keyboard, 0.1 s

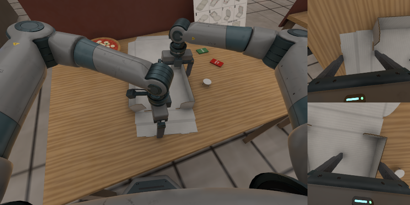R 102 535 529, 0 100 0, 100 0 9, 127. L 12 534 286, 0 100 5, -16 -5 99, 127. Base. Head -6 54. Camera 550, 0 81 58, 100 0 0

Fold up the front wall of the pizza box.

L> a1 s1 i1 l4 x1
